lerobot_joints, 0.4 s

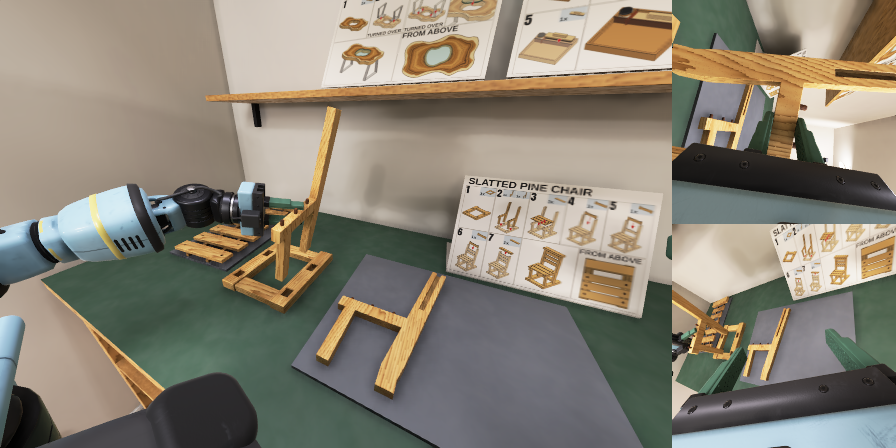R joints 109 30 -34 112 -106 88 43, 542 -88 319, 54 63 -56, 55 -77 -33, 110. L joints 114 106 -79 113 -17 32 8, 486 447 232, 79 -60 -15, 0 -24 97, 30. Torso joints 343. Base. Head 43 26. Camera 202 63 435, 66 61 -44, 68 -73 0
{"right_j1.pos": 109.4, "right_j2.pos": 30.4, "right_j3.pos": -34.0, "right_j4.pos": 111.8, "right_j5.pos": -105.5, "right_j6.pos": 88.3, "right_j7.pos": 43.2, "right_grip.pos": 100, "left_j1.pos": 113.6, "left_j2.pos": 105.8, "left_j3.pos": -78.8, "left_j4.pos": 112.6, "left_j5.pos": -17.0, "left_j6.pos": 32.2, "left_j7.pos": 7.9, "left_grip.pos": 27, "t1.pos": 342.8, "forward.pos": 0.0, "left.pos": 0.0, "turn_left.pos": 0.0, "pan.pos": 43.1, "tilt.pos": 26.1}

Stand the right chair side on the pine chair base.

{"right_j1.pos": 109.4, "right_j2.pos": 30.5, "right_j3.pos": -34.0, "right_j4.pos": 111.8, "right_j5.pos": -105.5, "right_j6.pos": 88.3, "right_j7.pos": 43.2, "right_grip.pos": 100, "left_j1.pos": 119.3, "left_j2.pos": 101.1, "left_j3.pos": -93.0, "left_j4.pos": 99.8, "left_j5.pos": 4.8, "left_j6.pos": 45.4, "left_j7.pos": -8.1, "left_grip.pos": 0, "t1.pos": 342.9, "forward.pos": 0.1, "left.pos": 0.0, "turn_left.pos": 0.0, "pan.pos": 42.9, "tilt.pos": 26.1}
